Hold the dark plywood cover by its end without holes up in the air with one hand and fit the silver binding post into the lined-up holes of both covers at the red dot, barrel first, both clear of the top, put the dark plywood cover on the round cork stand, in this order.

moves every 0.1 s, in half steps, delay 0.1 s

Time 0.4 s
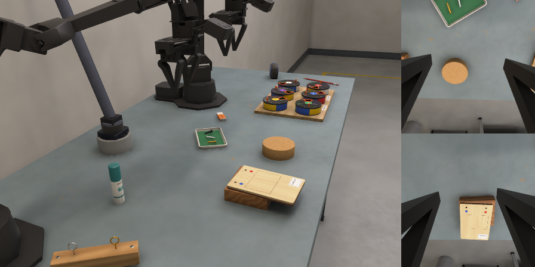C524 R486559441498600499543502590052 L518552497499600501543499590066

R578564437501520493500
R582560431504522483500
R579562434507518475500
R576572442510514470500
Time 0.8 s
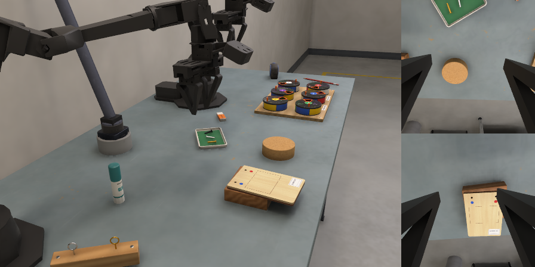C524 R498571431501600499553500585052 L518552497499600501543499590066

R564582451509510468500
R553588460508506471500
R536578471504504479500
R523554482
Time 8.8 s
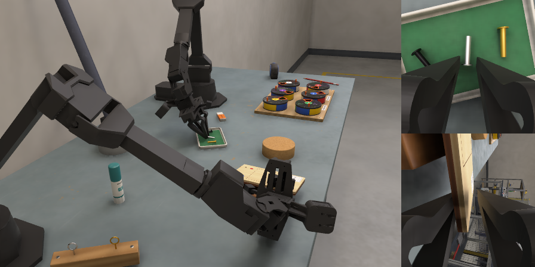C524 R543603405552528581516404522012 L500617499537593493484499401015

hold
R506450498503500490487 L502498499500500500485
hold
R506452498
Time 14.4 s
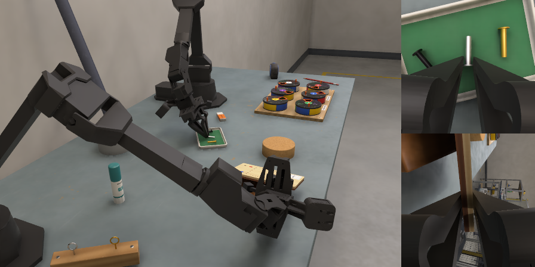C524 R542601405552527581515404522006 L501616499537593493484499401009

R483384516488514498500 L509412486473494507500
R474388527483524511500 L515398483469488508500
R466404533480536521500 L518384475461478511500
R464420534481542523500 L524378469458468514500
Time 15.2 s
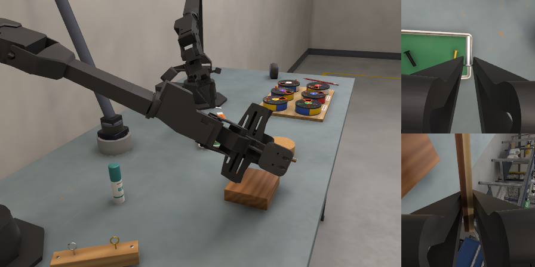C524 R534585412568551553546414524006 L506589493529591471514466407009

R466458518497560493500 L540408449461436537500
R465462514500560485500 L542420449466436539500
R466466512504558479500 L542430449468440539500
R468468513510554472500 L542438449472444537500
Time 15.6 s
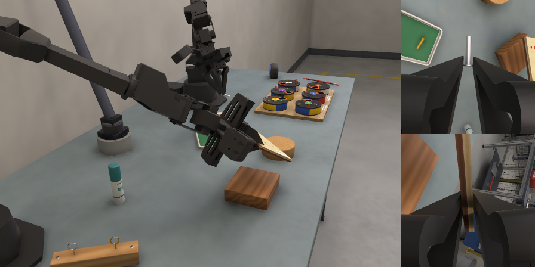C524 R528584415580553526553416509006 L512578486522590463553457427009

R473470517515546462500 L539442448473444539500
R473478519514538454500 L540440445471442542500
R473486519521532451500 L542442442472442543500
R474496521525524449500 L543444440474444543500
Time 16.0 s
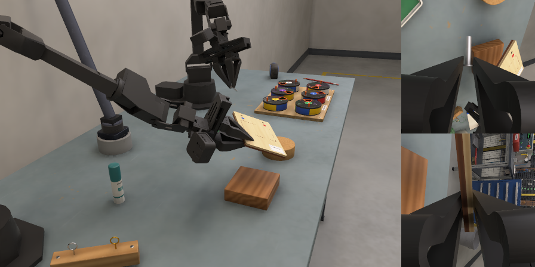C524 R523583418593537506537408486006 L518571478515589457582465455009

R474500521526514451500 L540450439478450541500
R476498520525508454500 L534456439478458537500
R478502520522502459500 L526464442482466531500
R481506518519498467500 L520470447486476523500
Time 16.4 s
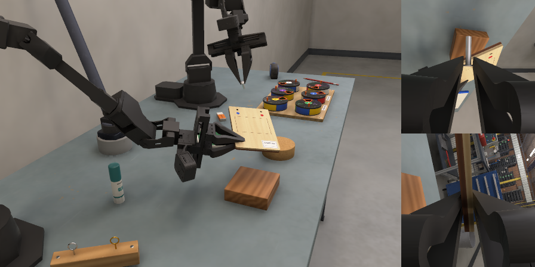C524 R519585421599512500512406469006 L524565469507587451597482483009

R486508514514496475500 L513476456489486515500
R493508509 L508478467
R496506506 L506480476493496503500
R500500504502498495500
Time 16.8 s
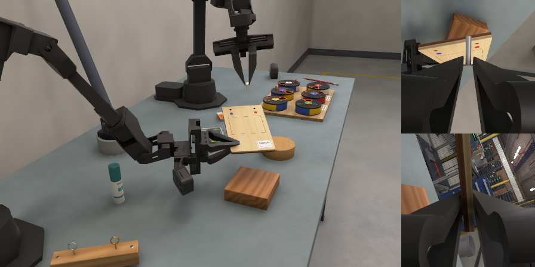C524 R517588423600500502501407462006 L526564463504586449599490492009

hold
hold
hold
hold
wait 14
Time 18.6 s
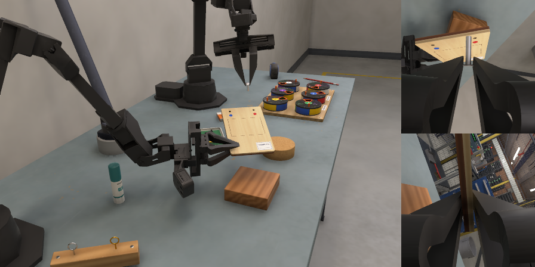C524 R517589423600500502501408462006 L526564462504586448599491492009

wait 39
R501488502
hold
hold
hold
hold
hold
hold
hold
hold
hold
hold
hold
hold
hold
hold
hold
hold
hold
hold
hold
hold
hold
hold
hold
hold
hold
hold
hold
hold
hold
hold
hold
hold
L503494490492504497500
L505504481490508496500
L508512471486512491500
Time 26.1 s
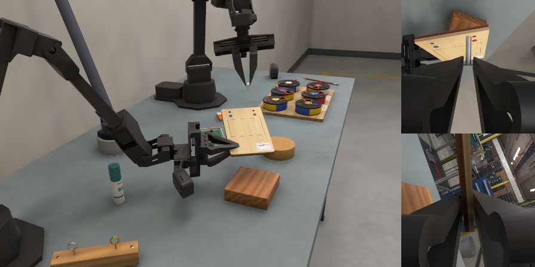C524 R517589423600500502501408462006 L526564462504585448599491492009

L512516465482514488500
L515516462480514487500
L514518460480514488500
L513520467484510491500
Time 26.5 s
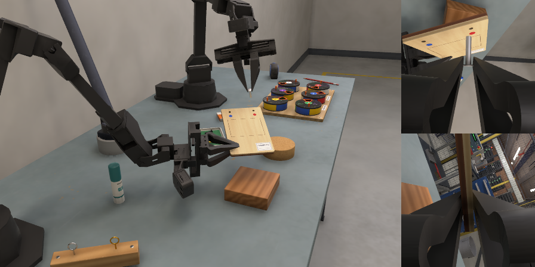C524 R517589423600500502501408462006 L527567457504581441597484484009

L510522477
L506514487492502497500
L504506494
hold
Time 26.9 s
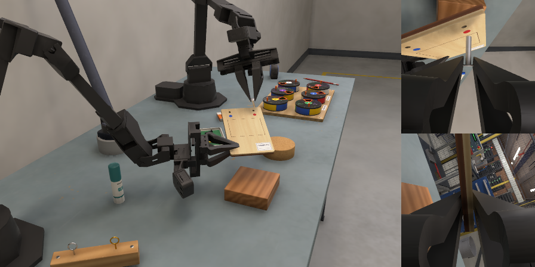C524 R517589423600500502501408462006 L528572453504577436596479481009

hold
hold
hold
hold
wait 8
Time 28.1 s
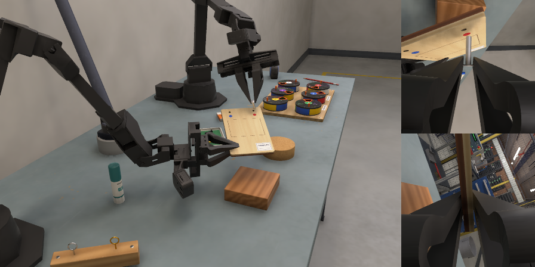C524 R517590423600500502501408462006 L528573452504576436596478481009

hold
hold
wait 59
L501480502493500499500
L500474506
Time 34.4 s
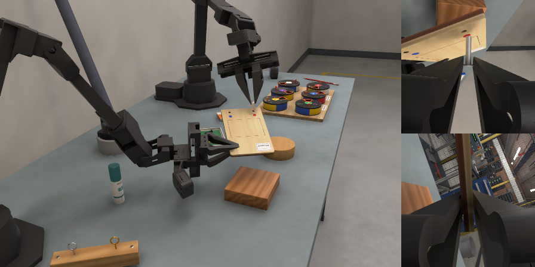C524 R517590423600500502501407462006 L528573453504577436596479481009

L501476508
L501474508490498497500
L500474506
L498474505
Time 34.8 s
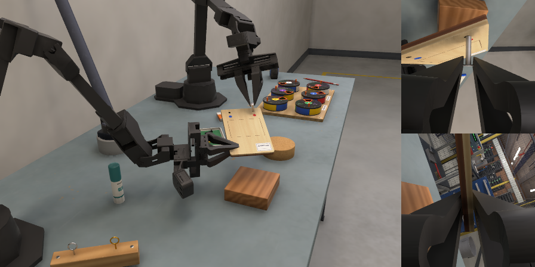C524 R517590423600500502501407462006 L528574453504577436596479480009

L493474505490500497500
L491474504491500499500
L488474503490498502500
L488476503491492506500
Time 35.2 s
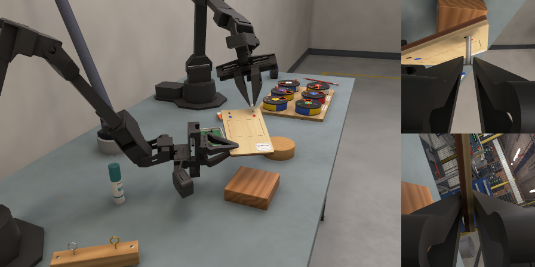C524 R517590423600500503501407463006 L528575454505575434596478482009

L493478503491482514500
L499480503492474523500
L501484502492468529500
L503490501493466531500
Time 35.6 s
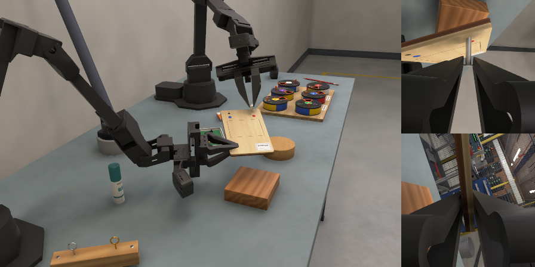C524 R517590423600500503501407464006 L528576454505574433598484490009

L503496501494470528500
L501502502497478520500
L500506500
L502510499501496504500
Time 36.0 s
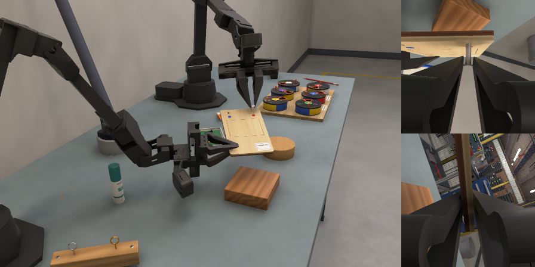C524 R517590423600500503501407463006 L529576455505574433600500508009

hold
L501502497500502500500
L499498498
hold
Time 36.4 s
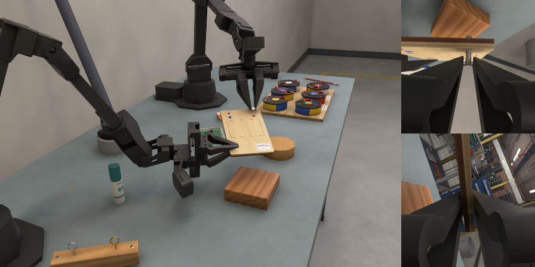C524 R517590423600500503501407463006 L529578455505575434600502509009

hold
hold
hold
hold
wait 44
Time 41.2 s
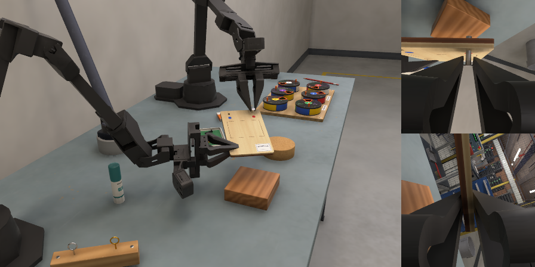C524 R517590423600500503501407464006 L529578455505575434600502509009

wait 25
L499478498493500499500
L500466500486500497500
L500464500
L500462500487498499511
hold
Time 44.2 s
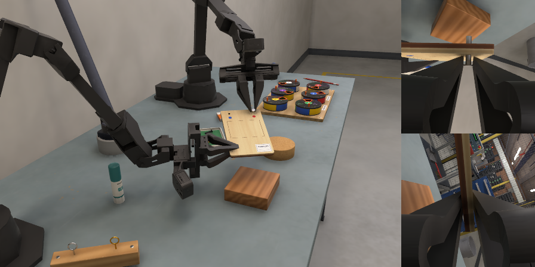C524 R517590423600501502501407462006 L529579455505574433600502509009

hold
hold
L501462502492500497500
L500456511
L499448524495500498500
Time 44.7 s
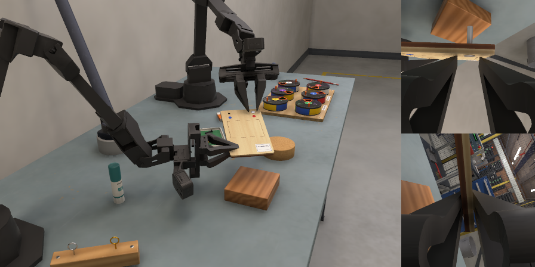C524 R517590423600501502501407462006 L529579455504573432600502509020

L497434553499498496500
R504482505 L497426583501496497500
R511482511497500499500 L492426615506494500500
R519480520492500501500 L490436637509494501500
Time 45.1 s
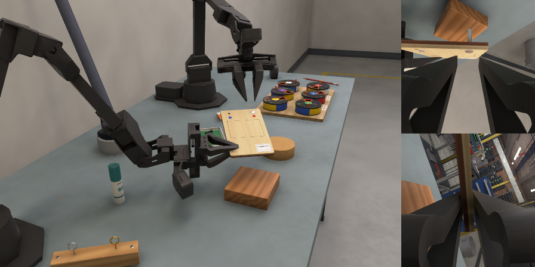C524 R517590423600501502501407462006 L528573463505575434599502510020

R535478540486500508500 L487452656513494501500
R550476560483500511500 L488468664515492500500
R564478580479500517500 L487482667518492501500
R574480593476500520500 L487492662518492501500
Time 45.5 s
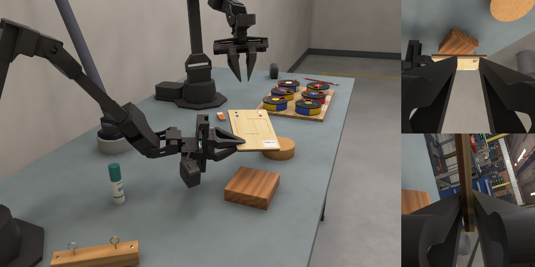C524 R523589428600507501507404472006 L527568487506581441599502513020

R580484604474502521500 L487496650518492501500
R584488607475502523500 L488496632516494502500
R579498600478502522500 L489496601512496502500
R571506590482502520500 L491496570507496501500
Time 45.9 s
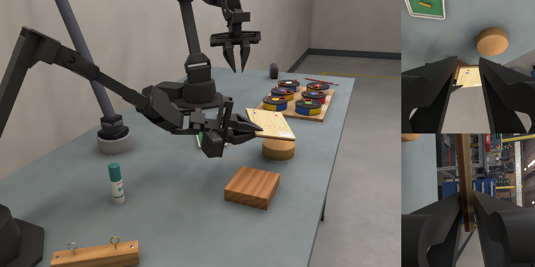C524 R535590443598521498520402492007 L525568510507587451598502518020

R553516569488502513500 L495496541
R539520549493502509500 L497494520
R525516531 L499492509499500498500
R518504519
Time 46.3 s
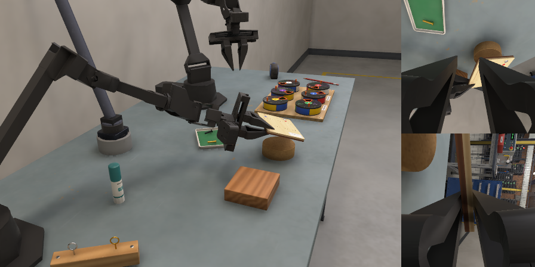C524 R543595453595530494530405502006 L524569517507588454598503519020

R511492511503500497500
R507482508
hold
hold
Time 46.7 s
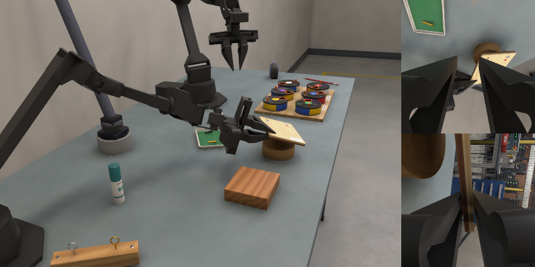C524 R544598454595531494531405501006 L524569517507589454598502519020

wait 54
R505486507
R503498507500500496500
R503506507
R504506509499500496500
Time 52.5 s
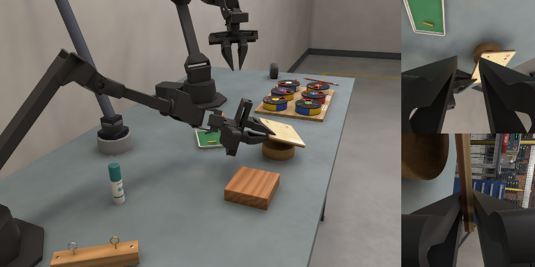C524 R544600454595531494531405502006 L524569517507589454598502519020

R504496509
R504488509500498496510
R505474507505498496500
R507464506506498498519
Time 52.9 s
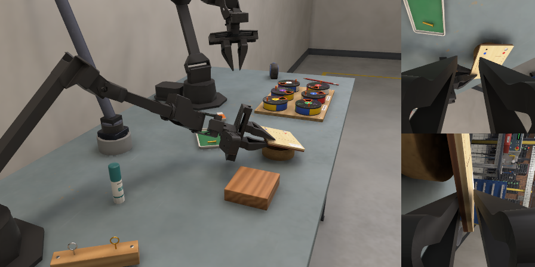C524 R544604454595531493532405503014 L524569517507589454598502519020

R509456505509500501500
R510448504510500504517
R512442504513502506500
R513442506514500507518
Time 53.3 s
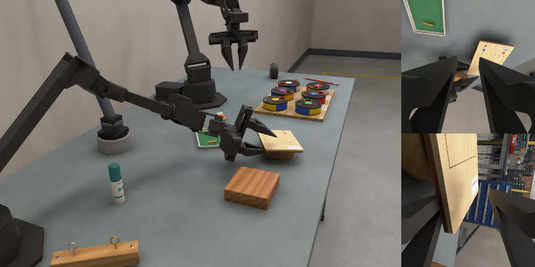C524 R544605455593536494536407502042 L524569517507589454598502519020

R511440506516500509500
R509440507516500509514
R509440507516502509500
R509440507516502507500
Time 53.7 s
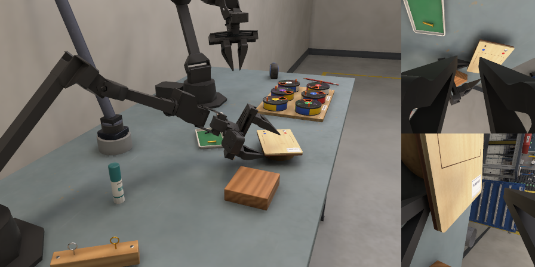C524 R544606455589546495546411499065 L524569517507589454598502519020

hold
hold
hold
R496440506505500491500
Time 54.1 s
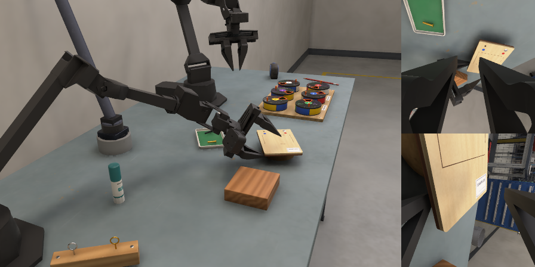C524 R544607455586551496551414495065 L524569517507589454598502519020

R477446503503498492500
R444446501
R417440503501498493500
R408416507501498493500
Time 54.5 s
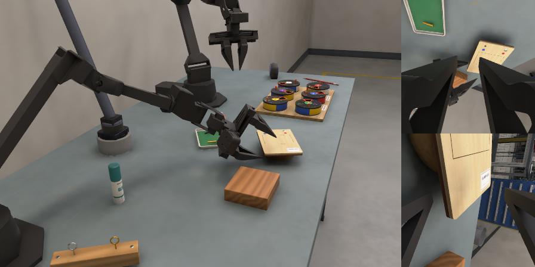C524 R539607453586551495551414495065 L524569517507589454598502519020

R410394508501498493500
R429372505
R446364500505500496500
R468374500
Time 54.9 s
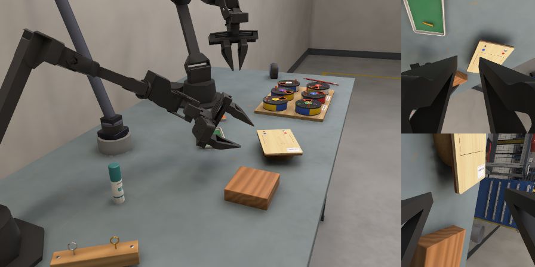C524 R524595455586551496551414497065 L524569517507589454598502519020

R480394499507500495500
R492422501
R496440501
hold
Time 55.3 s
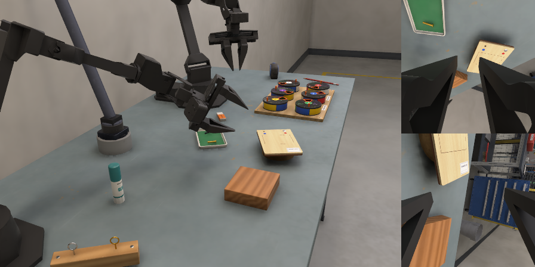C524 R521587455586552496551414496065 L524569517507589454598502519020

hold
hold
hold
hold
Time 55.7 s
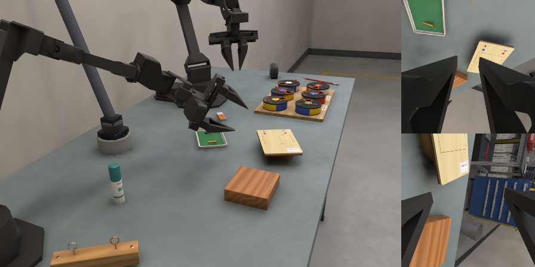C524 R521587455585552496552414496065 L524569517507589454598502519020

hold
hold
hold
hold
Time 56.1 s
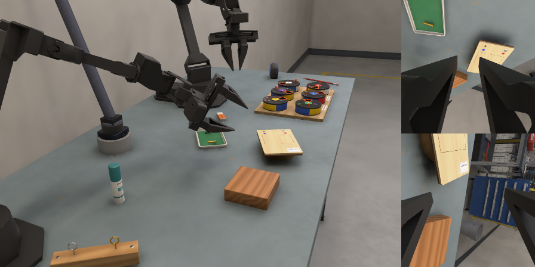C524 R521587455585552496552414496065 L524569517507589454598502519020

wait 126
R501460504504500494500
hold
hold
R501460504
done
